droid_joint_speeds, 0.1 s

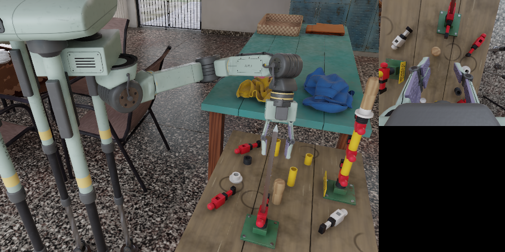R joints -41 88 72 102 -103 -93 38, 703 -149 164, -6 -32 -95, -98 19 -1, 54. Torso joints 589. Base. Camera 463 -884 697, -2 85 -52, 100 1 -2

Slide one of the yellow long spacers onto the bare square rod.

[-0.53, -0.31, -0.11, -0.07, -0.01, 0.03, 0.19, 0.55, -0.008, 0.000, 0.000, 0.00]
